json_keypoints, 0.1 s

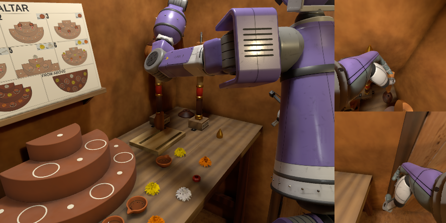R 435 -182 69, 34 22 -91, 54 -84 0, 30, tips 16 16 107, 16 78 108, 6 43 74, -10 40 66. L 670 242 466, 49 -55 -67, -67 -73 11, 1, tips 15 -35 124, 17 -59 125, 7 -45 63, -10 -43 55. Base. Camera -549 451 562, 92 -11 -37, -12 -99 -2
{"right": {"points": [394.6, -209.2, 178.7, 421.6, -161.4, 69.1, 448.9, -203.5, 68.9], "thumb": [16.4, 15.6, 107.2], "index": [15.8, 78.3, 107.7], "middle": [6.0, 43.3, 74.1], "ring": [-9.8, 40.2, 65.9]}, "left": {"points": [610.4, 308.9, 546.6, 662.4, 234.5, 467.3, 676.8, 250.2, 464.9], "thumb": [15.3, -35.3, 124.2], "index": [16.7, -58.7, 125.1], "middle": [6.7, -44.8, 62.7], "ring": [-9.8, -42.7, 55.5]}, "base": [0.0, 0.0, 0.000]}

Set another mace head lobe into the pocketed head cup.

{"right": {"points": [394.7, -209.5, 178.6, 421.6, -161.6, 69.0, 449.0, -204.0, 68.8], "thumb": [15.8, 16.2, 107.3], "index": [15.7, 78.1, 107.7], "middle": [6.0, 43.5, 73.8], "ring": [-9.8, 40.2, 66.0]}, "left": {"points": [599.6, 298.3, 538.6, 652.0, 224.5, 459.2, 665.5, 239.1, 457.0], "thumb": [18.2, -51.3, 119.1], "index": [18.8, -43.0, 119.0], "middle": [6.6, -44.8, 63.4], "ring": [-9.8, -42.8, 55.4]}, "base": [-0.1, -0.2, 0.000]}
